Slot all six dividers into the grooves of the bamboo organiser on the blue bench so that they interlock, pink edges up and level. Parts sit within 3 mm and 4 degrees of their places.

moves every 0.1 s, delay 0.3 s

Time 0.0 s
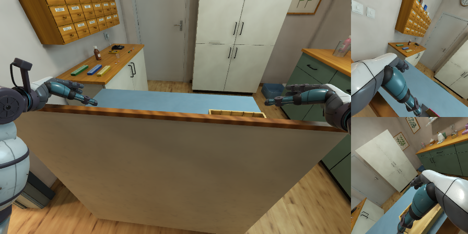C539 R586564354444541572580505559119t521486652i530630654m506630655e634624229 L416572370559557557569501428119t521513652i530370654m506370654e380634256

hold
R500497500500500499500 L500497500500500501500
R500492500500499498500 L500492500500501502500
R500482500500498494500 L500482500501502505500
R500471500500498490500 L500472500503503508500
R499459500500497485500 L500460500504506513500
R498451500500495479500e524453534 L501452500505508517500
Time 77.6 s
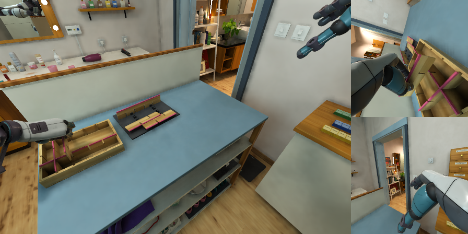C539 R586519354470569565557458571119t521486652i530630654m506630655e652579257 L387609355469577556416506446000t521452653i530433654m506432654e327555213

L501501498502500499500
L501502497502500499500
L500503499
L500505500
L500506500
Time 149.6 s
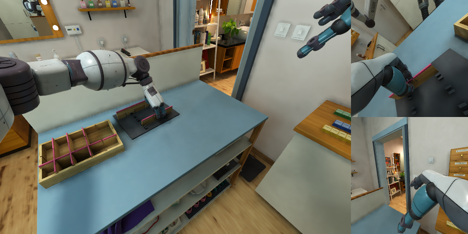C539 R586519354470569565557458571119t521486652i530630654m506630655e652579258 L477625408509597523435488575004t521455653i530430655m506431655e398542329

Lt502486495i500507496m500504497
Lt502481494i500510496m500505497
hold
Li499510496m500506497
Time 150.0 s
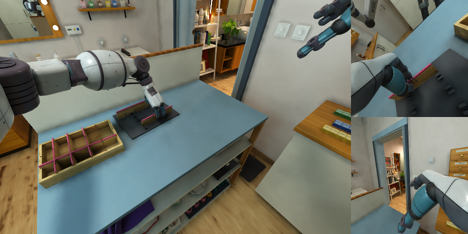C539 R586519354470569565557458571119t521486652i530630654m506630655e652579258 L477625408509597523435488575000t522454653i530433654m506433654e398542329

Lt501484494
hold
hold
L500495500e501494501
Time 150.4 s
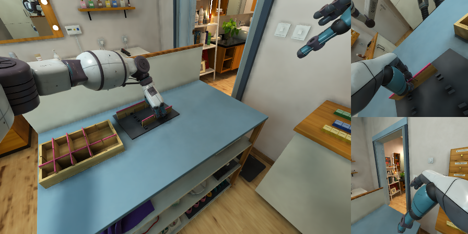C539 R586519354470569565557458571119t521486652i530630654m506630655e652579258 L477625408509597523435488575000t522452652i530433654m506433654e398542329

L500489500
L500481500
L500475499500499500500
L500469500500491500500e490484495
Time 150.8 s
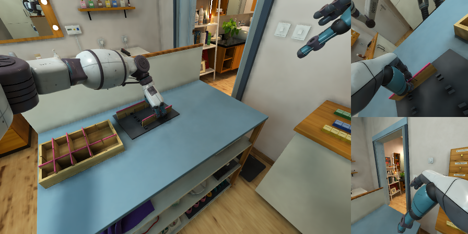C539 R586519354470569565557458571119t521486652i530630654m506630655e652579257 L477623408509597523435488575000t521452652i530433654m506433654e399541329

L500468500499482500500e484480491
L498470498499475499500e477478487
L497473497499470499500e473480484
L494476495500468499500e470480481
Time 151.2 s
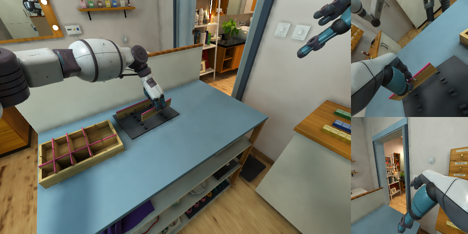C539 R586519354470569565557458571119t521486652i530630654m506630655e652579257 L477612408507597524428488569000t521452652i530433654m505433654e396535328

L492480494500468498500e469478478
L489484492500468498500e471476476
L486488491501468498500e472477476
L484492490501468498500e475476476
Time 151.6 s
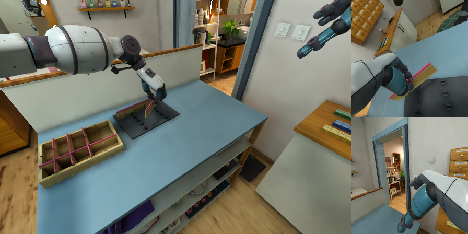C539 R586519354469569565557458571119t521486652i530630654m506630655e652579258 L475600407497597524405490530000t521452652i530433654m505433654e385526322

L484493490501468498500e481471477
L485497490501469499500e488469480
L485499491501470499500e493470483
L486499492501472499500e493480486
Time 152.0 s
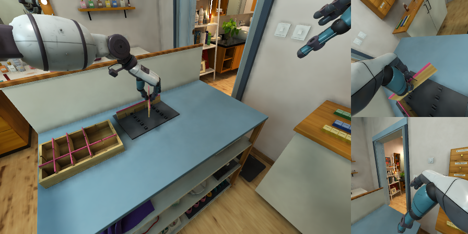C539 R586519354469569565557458571119t521486652i530630654m506630655e652579258 L468595403489597520402492482000t521452652i530433654m505433654e374515312

L487500492502473499500e489497489
L486501493502472500500e486512492
L485501493502470500500e485523495
L485500492502468500500e488522497
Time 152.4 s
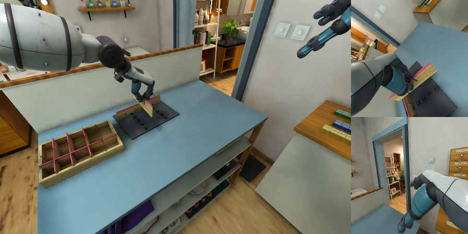C539 R586519354469569565557458571119t521486652i530630654m506630655e652579258 L462594399483597515419495442000t521452652i530433654m505433654e370504304

L485499492502468500500
L485499492502468500500
L485499492502467501500
L485499491502467502500e511493508
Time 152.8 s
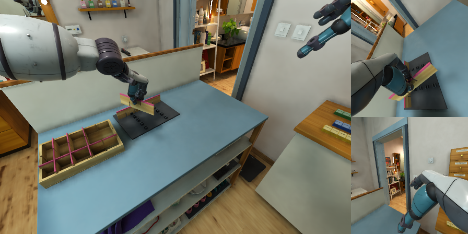C539 R586518354470569565557458571119t521486652i530630654m506630655e652579257 L456594395479598508452497412000t521452652i530433654m505433654e364511301

L485500492501468502500e514491510
L485500492501468501500e514492510
L485500491501468502500e516494512
L484500490501468502500e516496512
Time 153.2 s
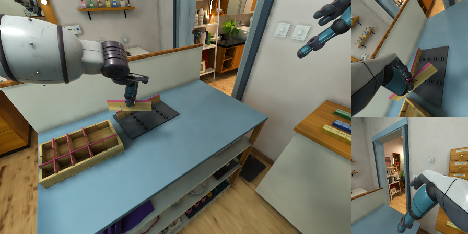C539 R586518354470569565557458571119t521486652i530630654m506630655e652579258 L449594391478598499499499400000t521452652i530433654m505433654e365510302

L485500491500468502500e515497512
L484500491500468502500t500485495i500511496e517498513
L484500491500468503500e515499512
L483501490499468503500e514500511
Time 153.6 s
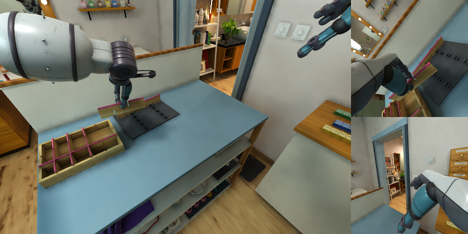C539 R586518354470569565557458571119t521486652i530630654m506630655e652579258 L442594387481598491546501411000t521452652i530433654m505433654e370508306

L483500490499468502500e514496509
L483500489499468502500e512495507
L482499489499468503500
L482499489499468503500
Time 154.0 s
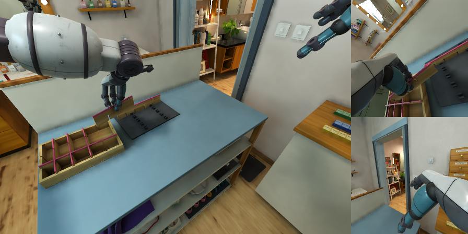C539 R586519354470569565557458571119t521486652i530630654m506630655e652579258 L435595382486598484582502443000t521452653i530433654m505433654e375508310

L481501488498468502500
L480502488498469501500e498507501
L481503488498470501500e502493499
L482505488498473502500e502493499
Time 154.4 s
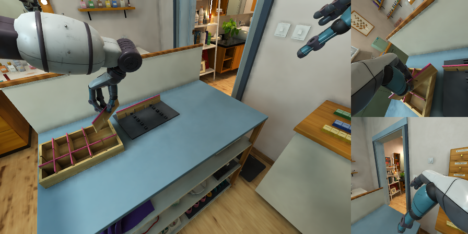C539 R586519354470569565557458571119t521486652i530630654m506630655e652579258 L427594378493598479599505488000t521452653i530433654m505433654e377508312

L485506489498476501500e497503499
L487509491498479501500
L488512494498482501500
L491514495499486500500
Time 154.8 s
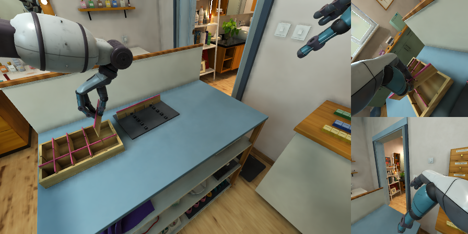C539 R586519354470569565557458571119t521486652i530630654m506630655e652579258 L419596372501597477595506531000t521452653i530433654m505433654e376508311

L495514496499492500500
L497513497499497500500
L499511499
L500509500
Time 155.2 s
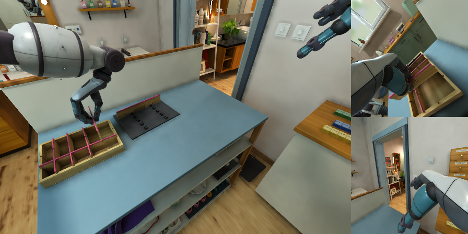C539 R586519354470569565557458571119t521486652i530630654m506630655e652579257 L415602370507597477584507553000t521452653i530433654m505433654e374512310

L500507500
L500504500
hold
L500500500
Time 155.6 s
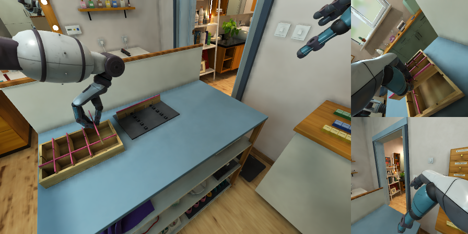C539 R586519354470569565557458571119t521486652i530630654m506630655e652579258 L414606369507597476584508554000t521452653i530433654m505433654e373515311

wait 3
L500501500
L501503500500499500500
L501505500
L501506501
L501506501e503499502
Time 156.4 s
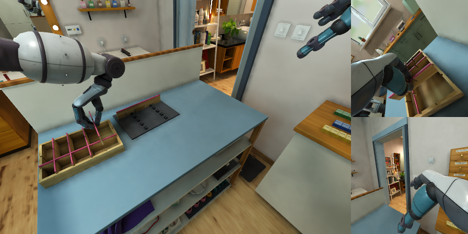C539 R586519354470569565557458571119t521486652i530630654m506630655e652579258 L414607369507597476584508554000t521452653i530433654m505433654e373516311

L501505500
L501505500
L500506499
L500506500
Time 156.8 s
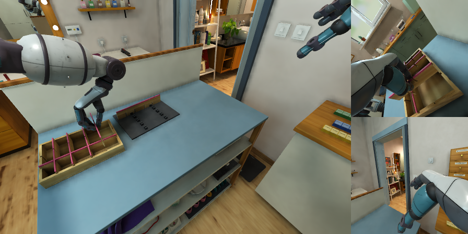C539 R586519354470569565557458571119t521486652i530630654m506630655e652579258 L414610369507597476583508555000t521452653i530433654m505433654e374517312

L499506500
L500506500
L500505500
L500504501
